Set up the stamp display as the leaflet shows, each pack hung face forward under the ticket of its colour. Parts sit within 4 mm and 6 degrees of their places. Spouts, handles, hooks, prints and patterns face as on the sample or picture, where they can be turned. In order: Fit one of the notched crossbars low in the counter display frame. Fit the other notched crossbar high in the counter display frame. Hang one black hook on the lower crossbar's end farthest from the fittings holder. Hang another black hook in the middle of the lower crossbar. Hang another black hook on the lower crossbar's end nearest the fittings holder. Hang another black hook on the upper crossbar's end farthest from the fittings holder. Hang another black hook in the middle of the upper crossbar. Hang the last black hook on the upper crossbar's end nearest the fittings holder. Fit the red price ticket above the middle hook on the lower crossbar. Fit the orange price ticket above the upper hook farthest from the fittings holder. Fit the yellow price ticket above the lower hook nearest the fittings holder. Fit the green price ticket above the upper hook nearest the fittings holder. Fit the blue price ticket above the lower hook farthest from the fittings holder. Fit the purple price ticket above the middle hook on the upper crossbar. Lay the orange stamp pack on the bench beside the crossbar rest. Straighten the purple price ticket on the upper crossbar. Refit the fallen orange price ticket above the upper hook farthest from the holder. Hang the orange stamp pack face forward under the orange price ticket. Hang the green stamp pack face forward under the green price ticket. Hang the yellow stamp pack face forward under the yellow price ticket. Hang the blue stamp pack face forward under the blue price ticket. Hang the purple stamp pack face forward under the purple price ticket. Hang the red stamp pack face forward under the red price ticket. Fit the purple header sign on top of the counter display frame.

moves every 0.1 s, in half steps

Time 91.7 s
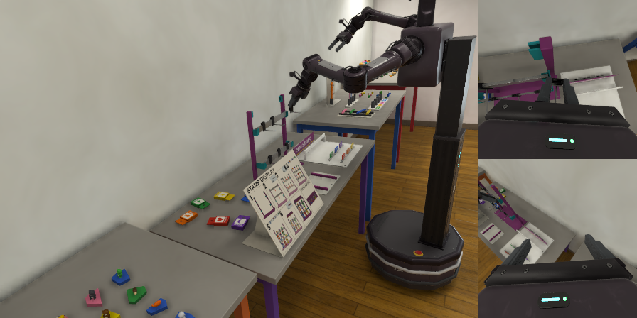C523 R648556799426566493488496599110e768532779 L558612686457580541573504569022e616567589

L446472424496476501500
L459488438501476496500
L471502455505478493500
L473512480503484495500
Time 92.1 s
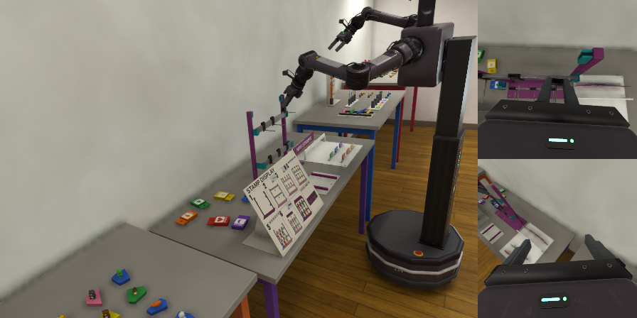C523 R648556799426566493488496599110e768532779 L548609673453582533560502580022e617564585

L471512500502492498500
L483508506
hold
hold
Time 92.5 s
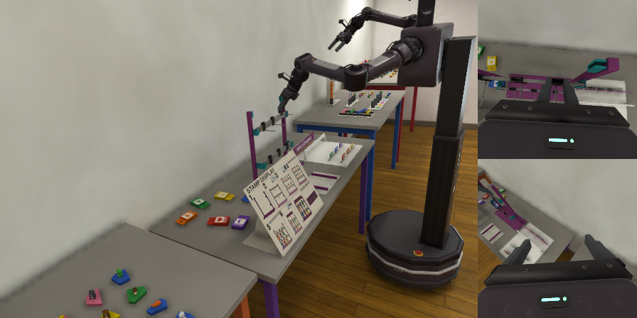C523 R648557799426566493488496599110e768532779 L544611673453582532557500582022e616565588

hold
hold
hold
L502498502
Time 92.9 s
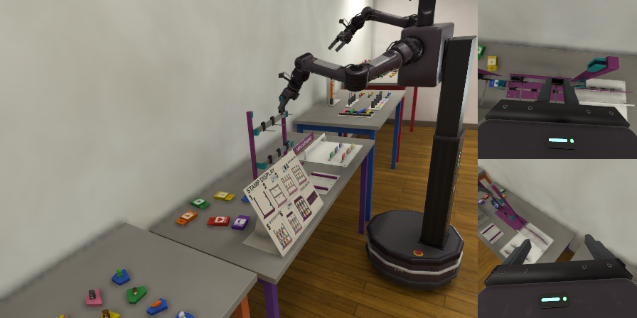C523 R648556799425566493488496599110e768532779 L544611673453582532557500582022e616565588

hold
hold
hold
L504498499
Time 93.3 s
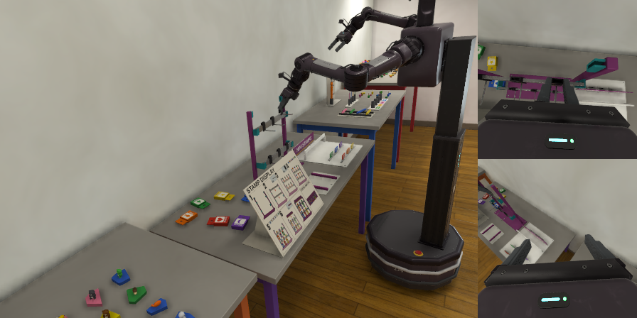C523 R648556799426566493488496599110e768532779 L544610673453582532557500582022e616565588

L502500502
L500502502502498500500
L500504502
L502508500
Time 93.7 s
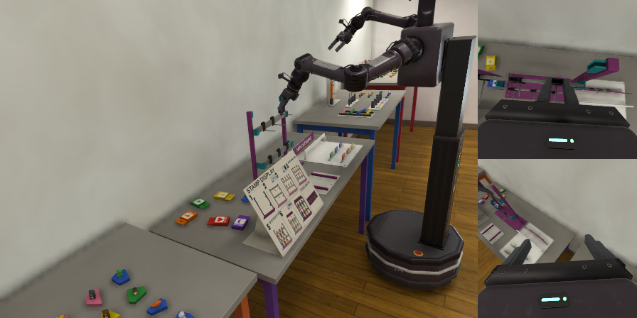C523 R648556799426566493488496599110e768532779 L544611674453582532556500583022e616566588

L502508500
L502508498
L504508499
L504508499
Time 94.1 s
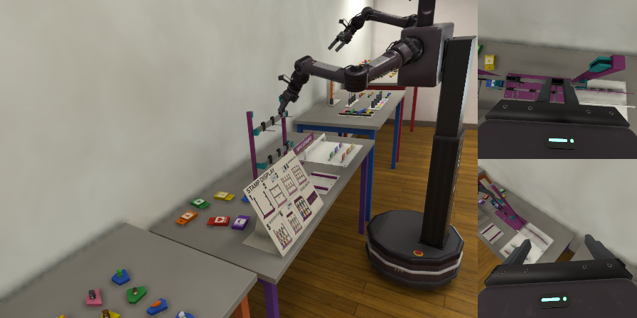C523 R648556799426566493488496599110e768532779 L544614673453582532556500583022e616566588

L502508500
L502508498
L504508499
L504508499
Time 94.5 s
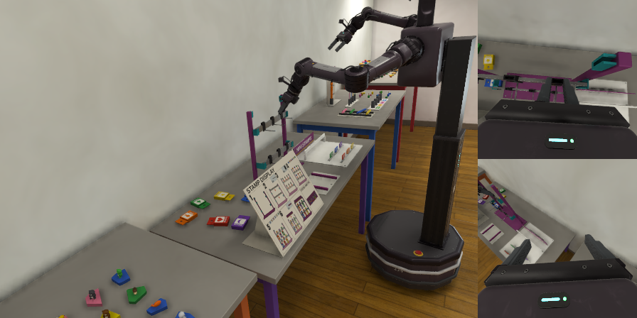C523 R648556799426566493488496599110e768532779 L544616673453582532556500583022e616567588

L502506500
L502506498
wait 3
L504498499500500500519
hold
